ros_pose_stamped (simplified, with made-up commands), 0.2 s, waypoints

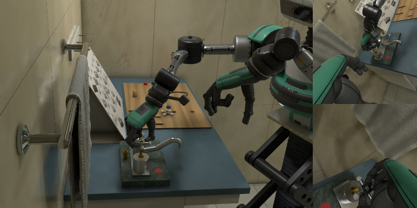R 646 -78 117, 0 -2 -100, 98 21 0, 15, tips 16 24 106, 18 64 108, 6 44 66, -10 42 59, -21 41 53. L 531 175 320, 0 0 -100, -49 87 0, 69, tips 15 -4 125, 24 -89 126, 6 -89 126, -10 -40 66, -21 -39 60. Base. Camera 1053 780 669, -43 -81 -39, -89 45 5
right_pose: {position: {x: 0.6464, y: -0.0778, z: 0.1170}, orientation: {x: 0.628, y: 0.778, z: -0.006, w: 0.005}}
right_gripper: {position: 0.0146}
right_thumb: {thumb_x: 0.0161, thumb_y: 0.0243, thumb_z: 0.1064}
right_index: {index_x: 0.0176, index_y: 0.0636, index_z: 0.1077}
right_middle: {middle_x: 0.0064, middle_y: 0.0441, middle_z: 0.0658}
right_ring: {ring_x: -0.0096, ring_y: 0.0416, ring_z: 0.0585}
right_little: {little_x: -0.0211, little_y: 0.0408, little_z: 0.0530}
left_pose: {position: {x: 0.5315, y: 0.1747, z: 0.3198}, orientation: {x: 0.255, y: -0.967, z: 0.000, w: 0.000}}
left_gripper: {position: 0.0694}
left_thumb: {thumb_x: 0.0148, thumb_y: -0.0045, thumb_z: 0.1245}
left_index: {index_x: 0.0240, index_y: -0.0889, index_z: 0.1259}
left_middle: {middle_x: 0.0065, middle_y: -0.0888, middle_z: 0.1257}
left_ring: {ring_x: -0.0097, ring_y: -0.0403, ring_z: 0.0659}
left_little: {little_x: -0.0211, little_y: -0.0393, little_z: 0.0595}
base: {forward: 0.0000, left: 0.0000, turn_left: 0.000}

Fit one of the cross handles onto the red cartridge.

right_pose: {position: {x: 0.6480, y: -0.0740, z: 0.1087}, orientation: {x: 0.628, y: 0.778, z: -0.006, w: 0.007}}
right_gripper: {position: 0.0124}
right_thumb: {thumb_x: 0.0159, thumb_y: 0.0257, thumb_z: 0.1052}
right_index: {index_x: 0.0184, index_y: 0.0603, index_z: 0.1062}
right_middle: {middle_x: 0.0064, middle_y: 0.0442, middle_z: 0.0653}
right_ring: {ring_x: -0.0097, ring_y: 0.0421, ring_z: 0.0579}
right_little: {little_x: -0.0207, little_y: 0.0408, little_z: 0.0532}
left_pose: {position: {x: 0.5311, y: 0.1744, z: 0.3201}, orientation: {x: 0.255, y: -0.967, z: 0.000, w: 0.000}}
left_gripper: {position: 0.0693}
left_thumb: {thumb_x: 0.0149, thumb_y: -0.0046, thumb_z: 0.1245}
left_index: {index_x: 0.0240, index_y: -0.0891, index_z: 0.1259}
left_middle: {middle_x: 0.0065, middle_y: -0.0890, middle_z: 0.1257}
left_ring: {ring_x: -0.0098, ring_y: -0.0403, ring_z: 0.0657}
left_little: {little_x: -0.0209, little_y: -0.0393, little_z: 0.0595}
